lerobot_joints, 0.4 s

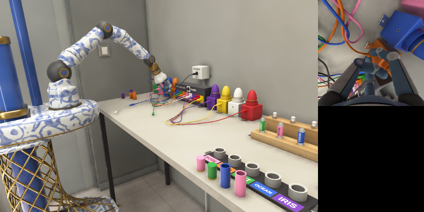R joints -16 49 -11 83 9 21 4, 717 78 51, 48 -1 -88, 88 -1 48, 17, tips 0 29 102, 11 -2 144, -10 -2 143. Torso joints 553. Base. Camera -72 -1207 360, 47 84 -26, 86 -50 -7
{"j1.pos": -15.8, "j2.pos": 49.1, "j3.pos": -11.4, "j4.pos": 82.8, "j5.pos": 8.8, "j6.pos": 20.7, "j7.pos": 3.6, "grip.pos": 12, "thumb_x.pos": 0.0, "thumb_y.pos": 28.5, "thumb_z.pos": 102.0, "index_x.pos": 11.0, "index_y.pos": -1.8, "index_z.pos": 143.6, "middle_x.pos": -9.8, "middle_y.pos": -2.0, "middle_z.pos": 143.0, "t1.pos": 552.9, "forward.pos": 0.0, "left.pos": 0.0, "turn_left.pos": 0.0}

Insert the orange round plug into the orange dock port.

{"j1.pos": -15.7, "j2.pos": 50.0, "j3.pos": -11.4, "j4.pos": 81.1, "j5.pos": 8.8, "j6.pos": 21.4, "j7.pos": 3.6, "grip.pos": 14, "thumb_x.pos": 0.0, "thumb_y.pos": 28.6, "thumb_z.pos": 102.6, "index_x.pos": -11.6, "index_y.pos": -3.8, "index_z.pos": 130.6, "middle_x.pos": 12.8, "middle_y.pos": -4.1, "middle_z.pos": 129.5, "t1.pos": 552.9, "forward.pos": 0.0, "left.pos": 0.0, "turn_left.pos": 0.0}
